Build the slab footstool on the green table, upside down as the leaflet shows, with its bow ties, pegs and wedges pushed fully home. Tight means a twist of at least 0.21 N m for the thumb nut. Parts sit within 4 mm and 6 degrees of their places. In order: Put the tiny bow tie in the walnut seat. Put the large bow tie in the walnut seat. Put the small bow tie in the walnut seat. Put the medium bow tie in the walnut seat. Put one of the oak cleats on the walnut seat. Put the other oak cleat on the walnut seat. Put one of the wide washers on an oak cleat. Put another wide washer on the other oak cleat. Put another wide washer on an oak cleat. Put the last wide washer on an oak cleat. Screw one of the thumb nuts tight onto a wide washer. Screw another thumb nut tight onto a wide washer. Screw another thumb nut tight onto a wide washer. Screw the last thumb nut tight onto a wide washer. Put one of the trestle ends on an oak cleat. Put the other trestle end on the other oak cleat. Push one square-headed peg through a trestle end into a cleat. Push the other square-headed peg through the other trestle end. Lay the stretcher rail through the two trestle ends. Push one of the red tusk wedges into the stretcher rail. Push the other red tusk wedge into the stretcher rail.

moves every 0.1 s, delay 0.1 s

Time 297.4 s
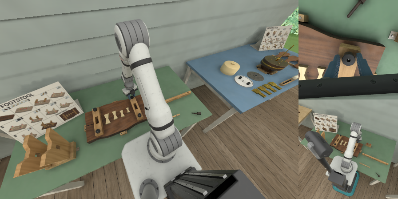C554 R463674381499600499560501580037e487536338

R500499500501441500500
R500500500500445500463
R500500500500466500500
R501500500500488500500
hold
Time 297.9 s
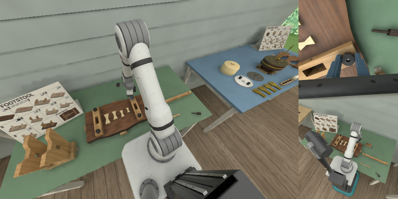C554 R463674381499600499490501599029e487536338

R500500500500504500500
R500500500500524500500
R500500500500545500500
R500500500500556500500
R500500500500558500500
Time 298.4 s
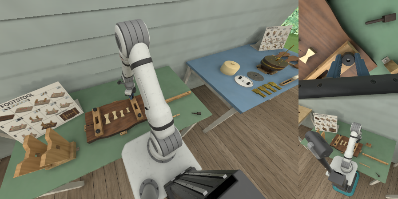C554 R463674381499600500544501590029e487536338

R500500500500558500500
R500500499499558500500
R500500499499558500500
R500500499499558501500
R500500499499558501500
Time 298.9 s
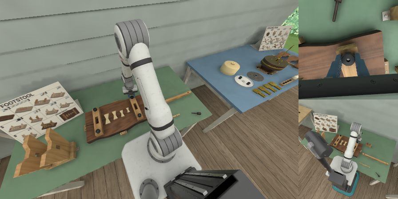C554 R463674381500600501600500505029e487536338

R500500499499558501500
R499500499500558501500
R499500499500558501500
R499500499500558501500
R499500499500558501500
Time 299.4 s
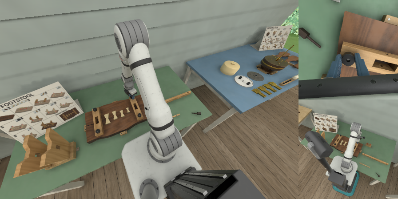C554 R463674381501600500552500414029e487536338

R499500499500558501500
R499500500500554501500
R499500500500535501500
hold
R500500500500503500500
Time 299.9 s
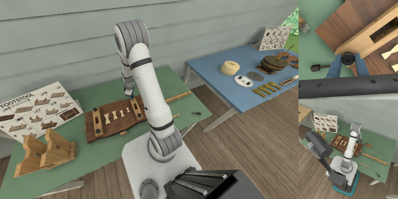C554 R463674381500600500482500402029e487536338

hold
hold
R500500500500506500500
R500500500500511500500
R500500500500509500500
hold
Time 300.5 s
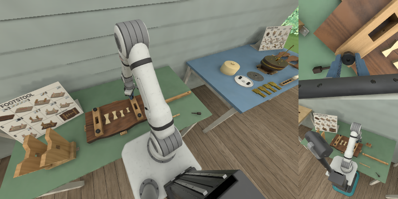C554 R463674381500600500473500404029e487536338

hold
R500500500500507500500
R500500500500513500500
R500500500500511500500
hold
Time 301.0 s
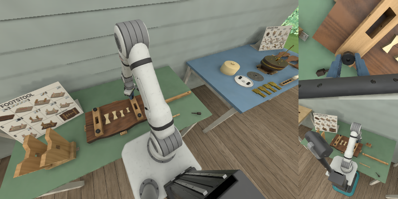C554 R463674381500600500461500408028e487536338

hold
R500500500500507500500
R500500500500513500500
R500500500500511500500
hold
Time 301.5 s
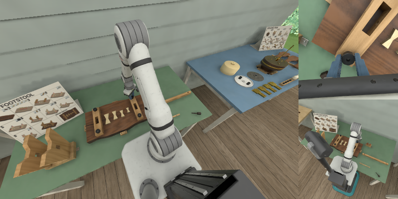C554 R463674381500600499451500413028e487536338

hold
R500500499500502500518
hold
R500500499500501500500
hold
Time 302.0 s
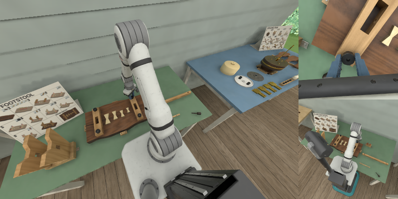C554 R463674381500600499449500414038e487536338

hold
hold
R500497500
R500487499
R497477496500497500500
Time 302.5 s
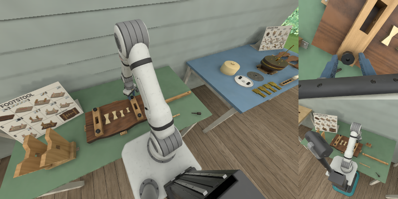C554 R463672381500600499448500414046e488535337

R484475482500488500500
R470479468500478500500
R462482461500473500500
R461482458500471500495
R460482458500470501500
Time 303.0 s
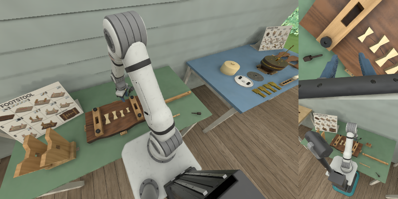C554 R448661365501600500484500401045e484527322

R460482458500470501500
R460481458500471500500
R461480458499471500500
R460480458499471500500
R460480458499470500500
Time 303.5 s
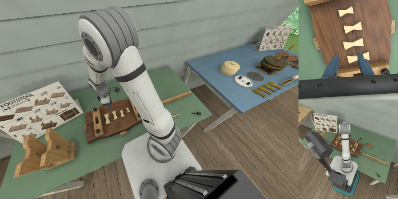C554 R427651343500600500538500407041e479523307

R460479459500470501500
R461479459500471501500
R461479458499471500500
R460480458499471500500
R460482458500470500500
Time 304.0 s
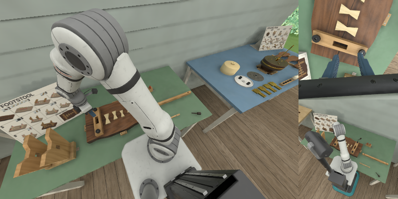C554 R406640320500600500581500441041e475522296

R460483458500470500500
R459486457499470500500
R459489457499470501500
R459493457500470501500
R459495457500470500500
